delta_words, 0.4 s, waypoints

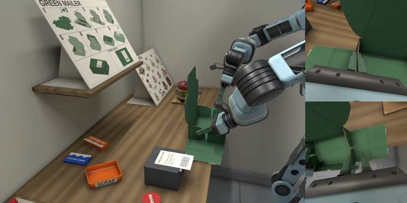R 325 429 1089, -30 95 -7, 30 16 94, 25. L 188 491 861, -78 55 30, 36 1 93, 2. Base. Camera 1286, -1 38 93, 100 2 0

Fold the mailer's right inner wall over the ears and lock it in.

R right 52 down 27 away 43 tipaway 12 cw 3 tipleft 19 open 15 L left 1 down 5 near 1 tipnear 1 tipleft 1 close 2 B500500500
